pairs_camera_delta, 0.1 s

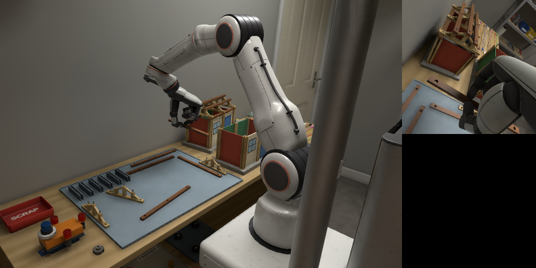R -73 -28 1286, -4 94 35, 76 -20 62, 0, tips 25 52 154, 27 82 156, 9 64 89, -15 61 79, -31 59 72. Base. Camera 616, 4 -93 -36

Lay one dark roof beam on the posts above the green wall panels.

position x=+19 y=-23 z=+15 rotation rx=+1.2 ry=-16.0 rz=-5.8 grip=+1 thumb thumb_x=+1 thumb_y=+13 thumb_z=-6 index index_x=+2 index_y=-13 index_z=-7 middle middle_x=+0 middle_y=+0 middle_z=+0 ring ring_x=+0 ring_y=+0 ring_z=+0 little little_x=+1 little_y=+0 little_z=+0 | base forward=+0 left=+0 turn_left=+0.0
